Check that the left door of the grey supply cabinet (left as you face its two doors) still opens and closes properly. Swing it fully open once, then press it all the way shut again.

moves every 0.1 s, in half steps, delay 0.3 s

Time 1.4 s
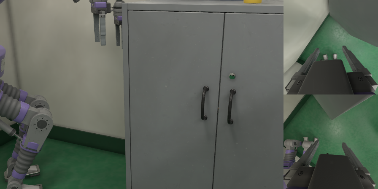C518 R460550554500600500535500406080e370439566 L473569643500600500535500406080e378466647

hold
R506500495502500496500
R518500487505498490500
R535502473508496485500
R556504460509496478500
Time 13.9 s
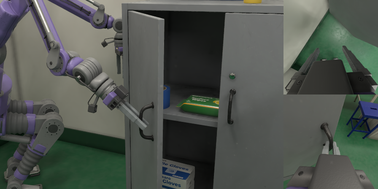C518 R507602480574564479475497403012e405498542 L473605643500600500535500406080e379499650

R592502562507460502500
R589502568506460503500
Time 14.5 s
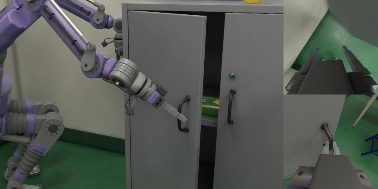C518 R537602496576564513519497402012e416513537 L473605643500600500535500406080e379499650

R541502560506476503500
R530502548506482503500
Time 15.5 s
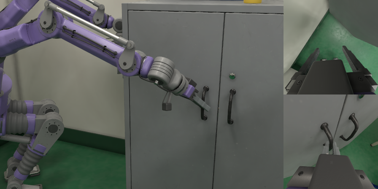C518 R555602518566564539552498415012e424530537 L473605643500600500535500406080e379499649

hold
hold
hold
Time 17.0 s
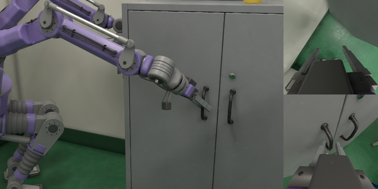C518 R553600517566564540552500415034e423527536 L473605643500600500535500406080e379499650

R450468437500498500527
R455478436
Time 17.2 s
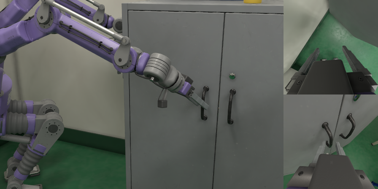C518 R548596514565564540552500415046e420521535 L473605643500600500535500406080e379499650

R463486445
R474492456
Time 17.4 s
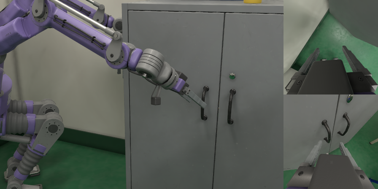C518 R543592507565564540553500415075e418518533 L473605643500600500535500406080e379499650

R483496470
hold
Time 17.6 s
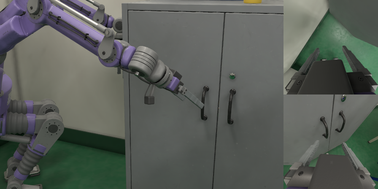C518 R538590501565564540553500415080e416517531 L473605643500600500535500406080e379499650

hold
R501500501
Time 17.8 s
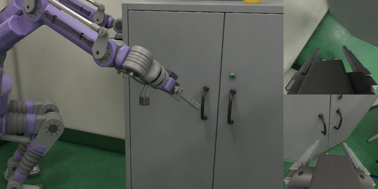C518 R535589496565564540553500415080e415517529 L473605643500600500535500406080e379499650

hold
R500500500
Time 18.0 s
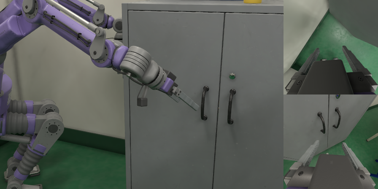C518 R535589495565564540553500415080e415517529 L473605643500600500535500406080e379499650

hold
hold
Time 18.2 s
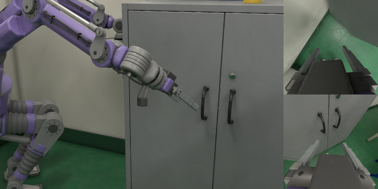C518 R535589495565564540553500415080e415517529 L473605643500600500535500406080e379499649

hold
hold
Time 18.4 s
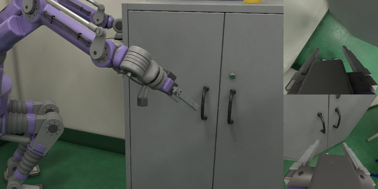C518 R535589495565564540553500415080e415517529 L473605643500600500535500406080e379499650

hold
hold
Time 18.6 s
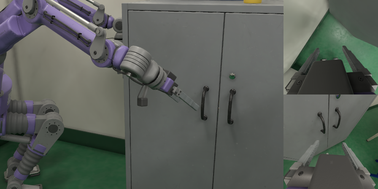C518 R535589495565564540553500415080e415517529 L473605643500600500535500406080e379499650

hold
hold
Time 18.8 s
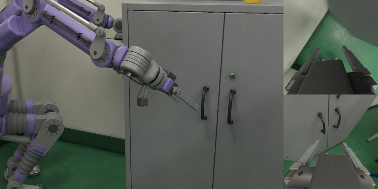C518 R535589495565564540553500415080e415517529 L473605643500600500535500406080e379499650

done
